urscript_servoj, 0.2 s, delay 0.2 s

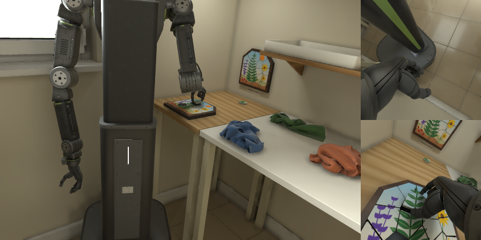R joints -32 7 13 121 -23 -72 85, 282 -387 846, 21 2 -98, 13 -99 1, 26, tips 12 13 105, 12 66 105, 6 38 53, -9 35 47, -18 35 43. L joints -7 15 -104 26 -21 -12 35, -64 266 530, -8 60 -80, 6 80 60, 40, tips 13 -13 104, 18 -66 105, 3 -66 106, -10 -66 102, -23 -68 92. Torso joints 854. Base. Camera -1234 24 1335, 91 -19 -37, -18 -98 8
servoj([-0.5580, 0.1164, 0.2186, 2.1098, -0.4030, -1.2577, 1.4834]) # right
rq_move(173) # right
set_thumb([0.012, 0.013, 0.105]) # right
set_index([0.012, 0.066, 0.105]) # right
set_middle([0.006, 0.038, 0.053]) # right
set_ring([-0.009, 0.035, 0.047]) # right
set_little([-0.018, 0.035, 0.043]) # right
servoj([-0.1164, 0.2609, -1.8209, 0.4520, -0.3737, -0.2140, 0.6083]) # left
rq_move(128) # left
set_thumb([0.013, -0.013, 0.104]) # left
set_index([0.018, -0.066, 0.105]) # left
set_middle([0.003, -0.066, 0.106]) # left
set_ring([-0.010, -0.066, 0.102]) # left
set_little([-0.023, -0.068, 0.092]) # left
set_torso([0.854])
set_base([0.000, 0.000, 0.0000])

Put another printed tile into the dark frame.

servoj([-0.5534, 0.1091, 0.2158, 2.1015, -0.4051, -1.2599, 1.4892]) # right
rq_move(221) # right
set_thumb([0.013, 0.023, 0.104]) # right
set_index([0.013, 0.056, 0.104]) # right
set_ring([-0.009, 0.035, 0.048]) # right
servoj([-0.1172, 0.2592, -1.8199, 0.4496, -0.3751, -0.2133, 0.6094]) # left
set_little([-0.023, -0.067, 0.092]) # left
set_base([0.000, 0.000, 0.0001])
